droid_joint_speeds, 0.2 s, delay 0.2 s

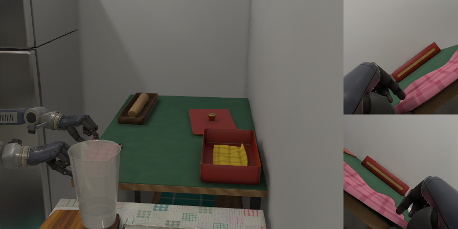R joints -1 4 -9 92 20 -14 -19, 590 -93 17, 69 17 -70, 68 17 71, 14, tips 15 25 125, 15 63 126, 7 44 74, -10 40 66, -21 39 60. L joints 10 3 -19 93 12 -13 -11, 590 110 18, 71 -14 -69, -68 14 -72, 13, tips 15 -25 124, 15 -63 126, 7 -44 74, -10 -40 66, -21 -39 60. Torso joints 512. Base. Camera 986 -1240 590, -9 94 -32, 100 9 0

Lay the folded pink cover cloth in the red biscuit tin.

[0.00, 0.00, 0.00, 0.00, 0.00, 0.00, 0.00, 0.99, 0.000, 0.019, 0.000, 0.002, -0.019, 0.001, 0.000, 0.000, 0.000, 0.000, 0.000, 0.000, 0.000, 0.000, 0.000, 0.00, 0.00, 0.00, 0.00, 0.00, 0.00, 0.00, 0.98, -0.005, -0.012, 0.000, -0.001, 0.018, 0.000, 0.000, 0.000, 0.000, 0.000, 0.000, 0.000, 0.000, 0.000, 0.000, 0.000, 0.000, 0.000, 0.00]
